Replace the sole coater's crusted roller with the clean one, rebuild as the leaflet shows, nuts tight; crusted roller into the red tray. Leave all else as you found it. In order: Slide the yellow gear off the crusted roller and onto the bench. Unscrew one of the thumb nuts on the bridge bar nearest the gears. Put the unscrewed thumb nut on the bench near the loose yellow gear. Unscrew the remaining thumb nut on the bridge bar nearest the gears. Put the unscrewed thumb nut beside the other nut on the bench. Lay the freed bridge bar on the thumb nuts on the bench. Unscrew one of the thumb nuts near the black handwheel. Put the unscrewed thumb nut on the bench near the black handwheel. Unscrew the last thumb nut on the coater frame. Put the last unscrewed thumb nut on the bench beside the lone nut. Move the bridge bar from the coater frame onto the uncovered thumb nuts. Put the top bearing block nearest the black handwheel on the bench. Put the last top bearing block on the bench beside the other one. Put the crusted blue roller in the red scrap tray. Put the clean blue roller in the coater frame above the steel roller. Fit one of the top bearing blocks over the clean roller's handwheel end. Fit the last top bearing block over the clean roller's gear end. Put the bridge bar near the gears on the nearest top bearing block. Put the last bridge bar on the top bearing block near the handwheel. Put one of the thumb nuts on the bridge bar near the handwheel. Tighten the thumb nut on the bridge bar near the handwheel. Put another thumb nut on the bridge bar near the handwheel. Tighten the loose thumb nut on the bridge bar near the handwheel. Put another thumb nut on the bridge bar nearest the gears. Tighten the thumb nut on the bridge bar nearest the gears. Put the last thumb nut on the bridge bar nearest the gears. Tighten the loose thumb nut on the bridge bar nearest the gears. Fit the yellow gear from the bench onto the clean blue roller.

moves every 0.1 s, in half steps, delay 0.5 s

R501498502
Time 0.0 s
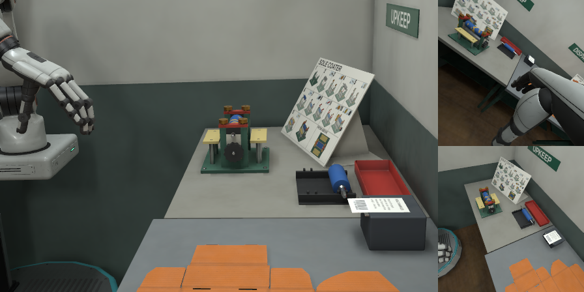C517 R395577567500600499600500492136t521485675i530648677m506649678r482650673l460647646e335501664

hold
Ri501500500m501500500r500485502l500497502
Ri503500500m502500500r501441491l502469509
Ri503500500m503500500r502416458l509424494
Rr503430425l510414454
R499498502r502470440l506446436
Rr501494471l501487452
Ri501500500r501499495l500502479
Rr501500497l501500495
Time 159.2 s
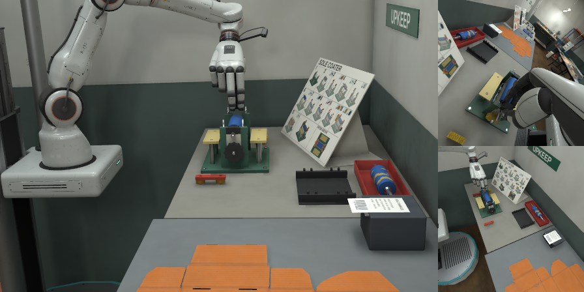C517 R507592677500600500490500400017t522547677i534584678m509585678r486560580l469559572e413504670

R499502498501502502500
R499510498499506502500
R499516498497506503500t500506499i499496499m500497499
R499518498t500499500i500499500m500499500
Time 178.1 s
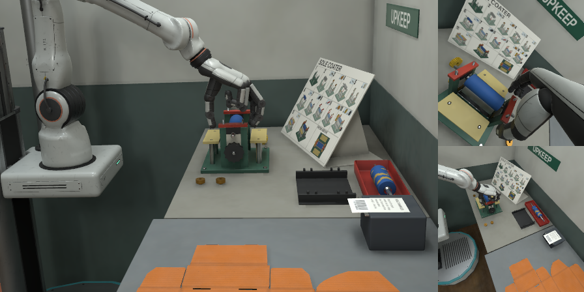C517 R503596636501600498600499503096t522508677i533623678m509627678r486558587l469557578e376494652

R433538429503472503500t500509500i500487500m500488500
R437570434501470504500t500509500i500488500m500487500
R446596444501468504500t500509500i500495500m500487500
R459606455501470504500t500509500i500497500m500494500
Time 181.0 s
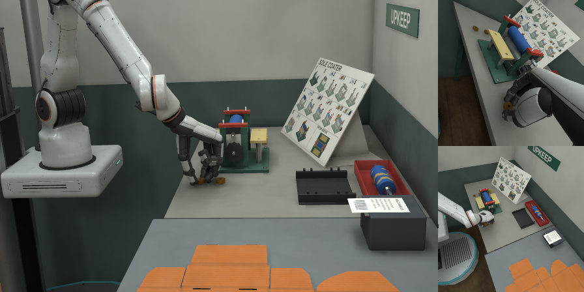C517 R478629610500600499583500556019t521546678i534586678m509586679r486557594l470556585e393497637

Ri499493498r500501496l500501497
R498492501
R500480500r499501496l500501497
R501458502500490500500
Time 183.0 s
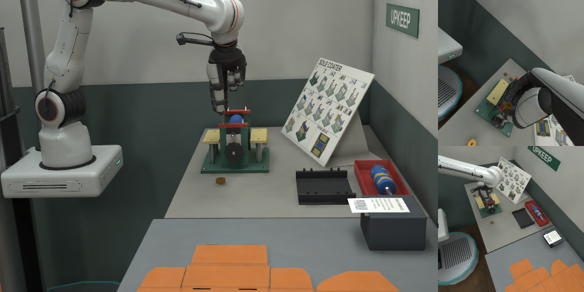C517 R495585633501600498497502600017t522548676i534587678m509587677r486560579l469560572e407501639

R499506498502500499500
R499512498504500501500
R499514498
R499514498
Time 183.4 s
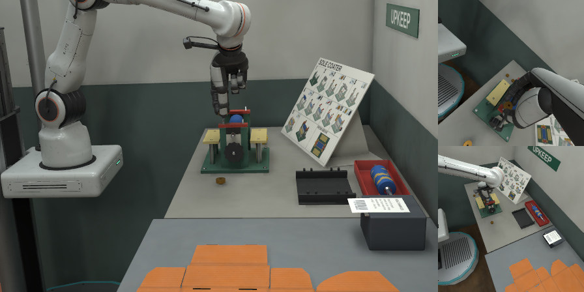C517 R496587634501600499493501600017t522548676i534587678m509587677r486560579l469560572e409502639

R498512501
R498510501500504500500
R498504501500526500500
R498500501500550500500
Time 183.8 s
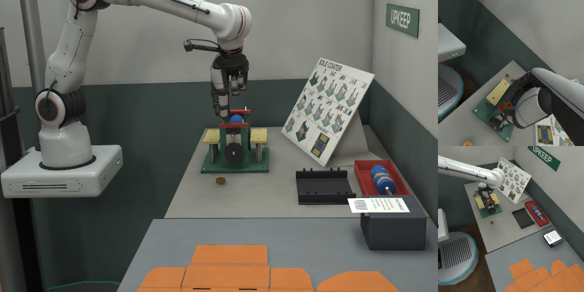C517 R496589634501600501493499600017t522548676i534587678m509587677r486560579l469560572e410502638

R498500501500560500500
R498500501499562498500t500510497i499495499m499496499
R498500501499560498500t500504499i500498500m500499500
R498500501499556498500t500499500i500501500m500501500
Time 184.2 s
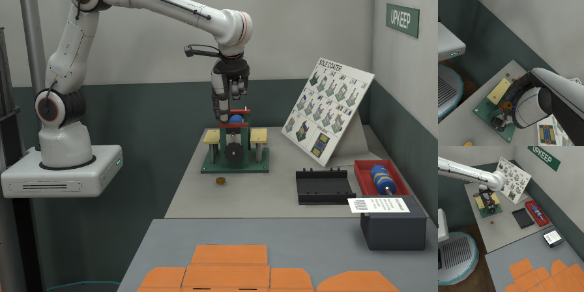C517 R496592634500600501494499600017t522548676i534587678m509586677r486560579l469560572e411503638

R500500500499534498500t500499500i500502500m500501500
Rt500499500i500502500m500502500
Rt500498500i500503500m500503500
R498498501499500498500t500494500i500505500m500506500r500499502l500499502
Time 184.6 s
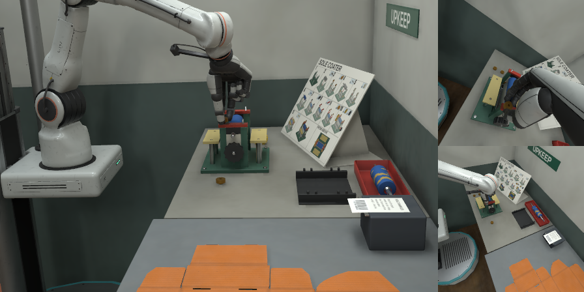C517 R496592634499600502535499594017t522547676i534587678m509586677r486560579l469560572e400498641

Rt500493500r500496504l500500504
Rt500495500i499503500r500498508l500498505
R497500505t500499500r500499506l501497508
R493498527498500499500r500500504
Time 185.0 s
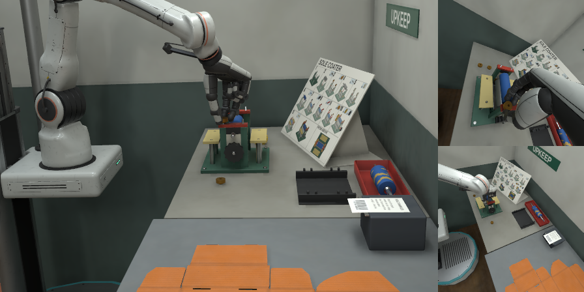C517 R496592634499600502559499581022t522545677i534588678m509588677r486560579l469560572e392496644

R491496550496500499500r500500503l501500503
R502496553496500499500r500500503l501500502
R520498542r500500503l501500502
R537498521r500500503
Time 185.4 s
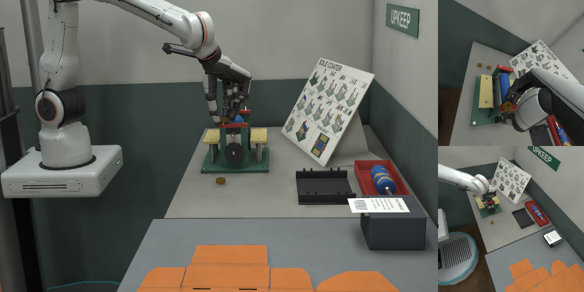C517 R496592634500600502559498581033t521539677i534593678m509593677r486557584l468559576e392496644

R543498499t498505499r500500503l500499502
R539500475t494505499
R526500458t489502499
R499500451499498498500t491497500
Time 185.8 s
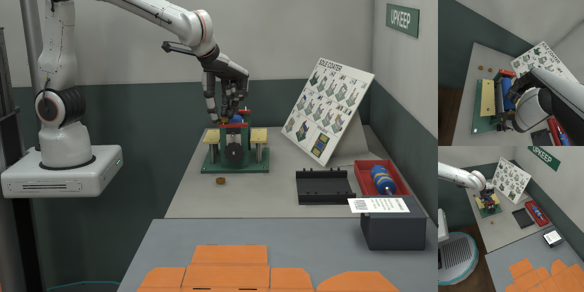C517 R495592642500600499559500580037t522535677i533594678m509594677r486557589l469557582e388495647

R476500457t493493501
R461498477t497490502
R454500500t501490502
R460502519t505492502
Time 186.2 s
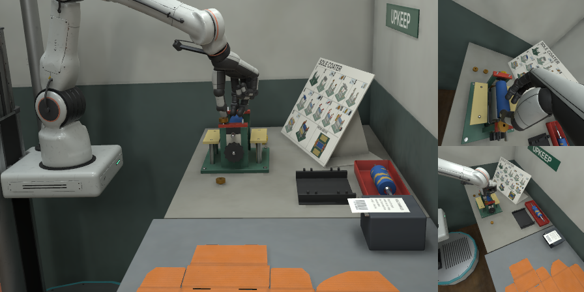C517 R503592644500600499560500580029t527544676i533594678m509594677r486557593l469555585e395496646

R474502534t508497501
R496500540t508501501
R517500539t507505500
R535500522t504508499
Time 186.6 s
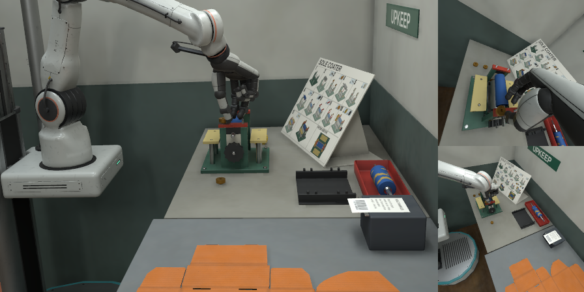C517 R501592636501600499559500581029t514543675i533594678m509594677r486557593l469555585e394496645

R544498501t500510498
R539498477t496509498
R526498458t490506499
R502498452t488499500
